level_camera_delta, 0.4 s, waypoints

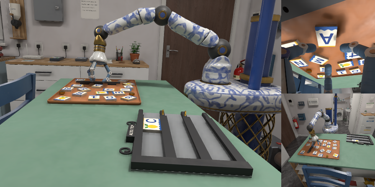R -218 215 1103, -4 96 -29, 75 -16 -64, 58, tips 0 -37 138, 32 18 138, -32 19 138. Base. Camera 259, 1 24 97, 100 -4 0

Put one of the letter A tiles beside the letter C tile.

R496504504500500501499t500500500i500500500m500500500 B500500500
